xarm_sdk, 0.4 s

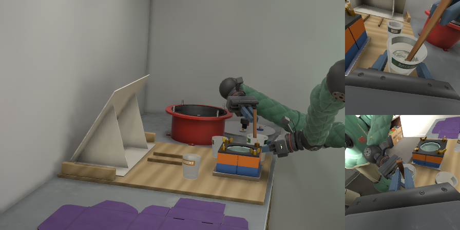R 599 -498 150, -17 91 -37, 98 19 1, 11. L 599 -450 51, 82 -47 -32, -50 -86 0, 67. Base. Camera 1301 1446 576, -20 -96 -21, -98 19 7
right.set_servo_cartesian([599.4, -498.5, 150.3, 178.6, -68.5, 102.1])
right.set_gripper_position(83)
left.set_servo_cartesian([599.3, -449.9, 51.2, -179.2, -71.1, -30.9])
left.set_gripper_position(521)
base.move(0.0, 0.0, 0.0)

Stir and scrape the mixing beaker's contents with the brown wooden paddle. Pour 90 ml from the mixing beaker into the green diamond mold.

right.set_servo_cartesian([575.5, -448.8, 150.8, 179.0, -68.4, 101.9])
right.set_gripper_position(1)
left.set_servo_cartesian([599.4, -448.8, 51.8, -179.2, -71.2, -30.8])
left.set_gripper_position(495)
base.move(0.2, 0.1, 0.1)
